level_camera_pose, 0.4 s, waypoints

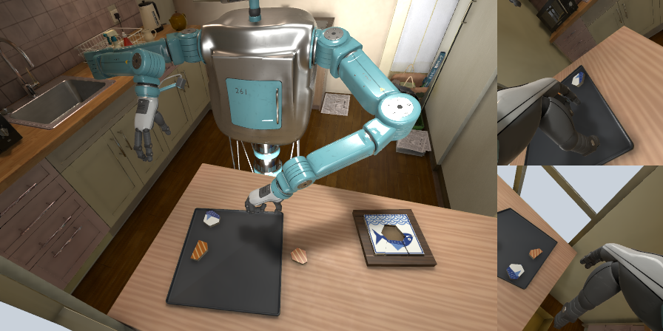R -315 472 576, 0 100 0, -28 0 -96, 96, tips 15 -12 123, 21 106 124, 4 106 125. L -19 689 465, 2 100 2, 100 -2 -3, 46, tips 15 -5 122, 15 -88 123, 6 -43 74. Base. Camera 765, -7 71 70, 100 10 0
R421618394500600500472500404096t500500500i500500500m500500500 L495672366502600502600498497046t500500500i500500500m500500500 B500500500

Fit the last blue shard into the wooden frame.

L455680372501600500599499490046
